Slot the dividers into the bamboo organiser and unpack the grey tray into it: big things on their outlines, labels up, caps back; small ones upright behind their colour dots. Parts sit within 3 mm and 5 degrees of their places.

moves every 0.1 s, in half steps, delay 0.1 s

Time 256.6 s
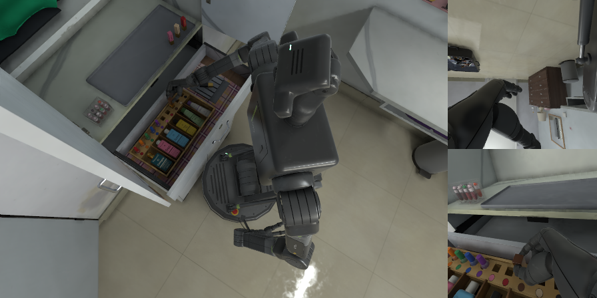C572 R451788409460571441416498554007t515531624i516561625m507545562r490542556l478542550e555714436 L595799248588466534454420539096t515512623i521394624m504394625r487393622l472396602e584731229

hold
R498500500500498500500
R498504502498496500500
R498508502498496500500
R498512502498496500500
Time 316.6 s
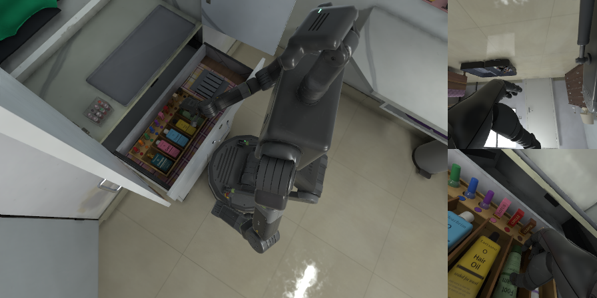C572 R471805399486599508418484555032t516515625i515579625m506544574r490540566l479539559e568739413 L570799255594466493475420555096t515512623i521394624m504394625r487393622l472396602e552731243

R500506504500508500500
R500504504502508500500
Rt499502500
R500504504t499501500
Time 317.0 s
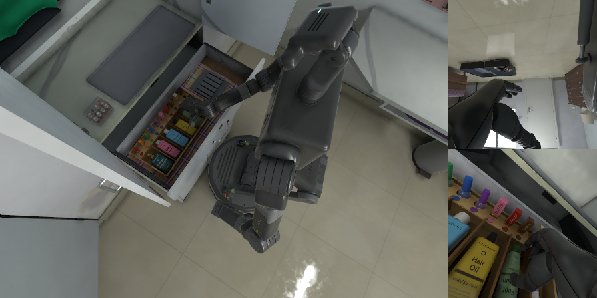C572 R471805399487599509420484558031t516515624i515579625m506544574r490540566l479539559e567739412 L570799255594466493475420555096t515512623i521394624m504394625r487393622l472396602e552731243

hold
hold
hold
hold
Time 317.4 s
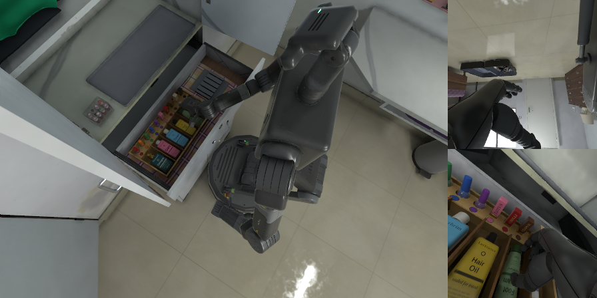C572 R471805400487599509421484559031t515515624i515579625m506544574r490540566l479539559e567739412 L570799255594466493475420555096t515512623i521394624m504394625r487393622l472396602e552731243

hold
Rt500499500
hold
R502502504
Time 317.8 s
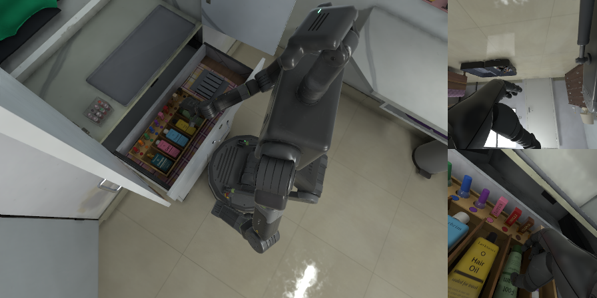C572 R471805400487599510421484559031t515516624i515579625m506544574r490540566l479539559e567739412 L570799255594466493475420555096t515512623i521394624m504394625r487393622l472396602e552731243

R502502504500502500500
R500502502
R498502502500504500500t500498500
Rt500498501
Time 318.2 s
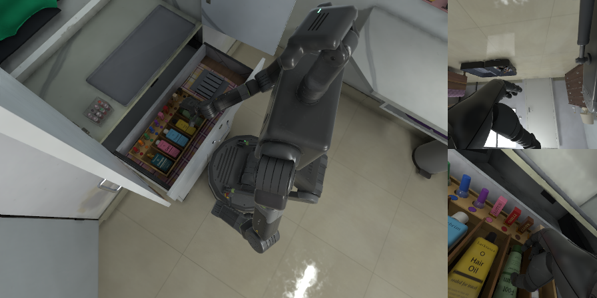C572 R471805400487599510421484559031t515516624i515579625m506544574r490540566l479539559e567739412 L570799255594466493475420555096t515512623i521394624m504394625r487393622l472396602e552731243

R498500504500504502500
hold
R500496502
R500482502
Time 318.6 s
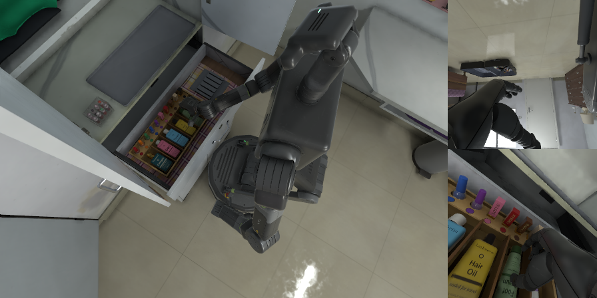C572 R471805400486599510423483561032t515514625i515579625m506544574r490540566l479539559e567739411 L570799255594466493475420555096t515512623i521394624m504394625r487393622l472396602e552731243

R502472504500498500500
R509476511500492500500e513494529
R516488520502486500500t500501499
R519496526502482502500
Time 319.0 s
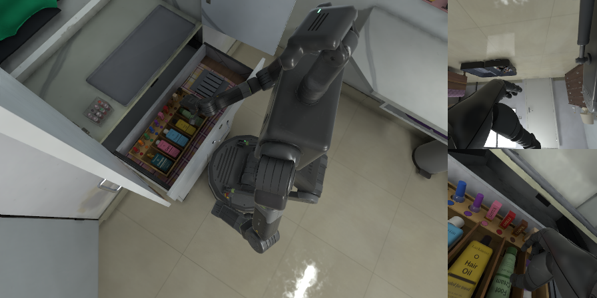C572 R473800402486598510419483557033t515514625i515579625m506544574r490540566l479539559e570738416 L570799255594466493475420555096t515512623i521394624m504394625r487393622l472396602e552731243

R521502526500480502500
R523504526500480502500
R522502524500482502500
R518502522500484502500
